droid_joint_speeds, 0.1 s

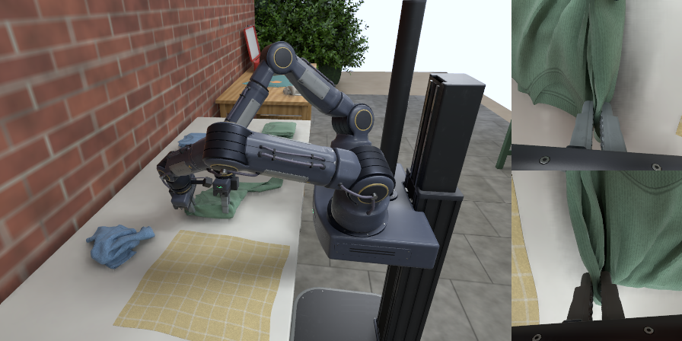R joints -31 59 -6 90 -15 40 40, 465 37 840, 0 6 -100, 0 -100 -6, 8. L joints 12 67 32 72 -32 50 -156, 582 42 837, 0 -42 -91, 0 91 -42, 7. Torso joints 530. Base. Camera 186 930 1457, 17 -87 -46, -98 -18 -3

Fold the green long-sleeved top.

[0.02, 0.01, 0.01, 0.00, 0.01, -0.03, -0.02, 1.00, 0.01, -0.01, -0.01, 0.04, -0.02, -0.06, 0.00, 1.00, 0.000, 0.000, 0.000, 0.00]
